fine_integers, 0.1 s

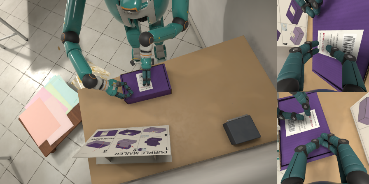R 557 -72 107, 5 67 -74, 100 -6 1, 0, tips 0 -7 145, 12 2 146, -12 2 145. L 503 21 108, 64 -13 -76, -77 -14 -62, 17, tips 0 16 145, 12 -18 147, -12 -18 147. Base. Camera 877 138 1022, -32 -16 -93, 2 98 -18
55733,-7174,10663,-18579,-17527,-7217,0,0,-653,14493,1152,232,14588,-1151,227,14469,50306,2056,10846,-19664,17829,-8494,1713,0,1620,14467,1151,-1840,14712,-1152,-1765,14668,0,0,0

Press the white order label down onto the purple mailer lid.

55567,-7303,10035,-18621,-17534,-7077,0,0,-535,14459,1152,123,14530,-1151,257,14511,47288,1555,10230,-19756,17906,-8341,3433,0,3281,14884,1151,-1810,14634,-1151,-1750,14631,-1,-19,1
